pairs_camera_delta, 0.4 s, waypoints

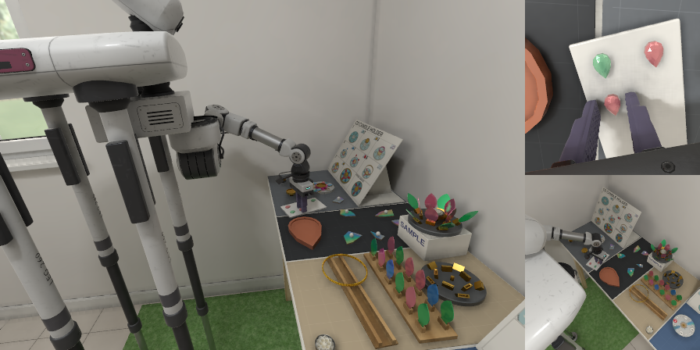R 157 128 1037, 9 92 38, -34 -33 88, 27. Base. Camera 546, -9 -92 -38

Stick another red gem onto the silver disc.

position x=+0 y=+0 z=+1 rotation rx=-0.2 ry=+0.1 rz=-0.2 grip=-27 | base forward=+0 left=+0 turn_left=+0.0
